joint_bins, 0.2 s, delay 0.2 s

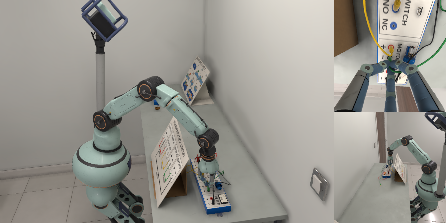R joints 40 41 80 7 52 -21, 444 -384 77, 3 -1 -100, 92 -40 3, 0, tips 0 -9 147, 6 4 147, -5 5 148. Torso joints 279. Base. Camera 150 -1453 1054, 9 88 -47, 99 -13 -4

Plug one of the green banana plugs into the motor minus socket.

128 128 128 128 128 128 9 128 124 129 132 130 130 124 131 130 128 128 128 128
